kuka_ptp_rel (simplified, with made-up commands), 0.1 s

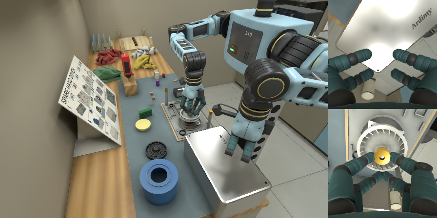R joints 84 -2 -90 85 -94 85 71, 384 123 960, -2 9 -100, -96 -27 0, 20, tips 19 -18 130, 19 18 131, -19 5 127, -19 -5 127. L joints 120 91 -110 115 -86 99 -114, 382 414 1044, 0 -1 -100, -74 -67 0, 28, tips 19 22 110, 19 -22 109, -19 -22 109, -19 22 109. Torso joints 723. Base. Camera 656 659 1440, -20 -76 -62, -96 28 -3

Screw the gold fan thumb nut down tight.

R: PTP_REL {A1 0.07, A2 0.06, A3 -0.10, A4 0.21, A5 -1.17, A6 0.13, A7 12.57}
R: GRIP(4.6)
L: GRIP(27.8)
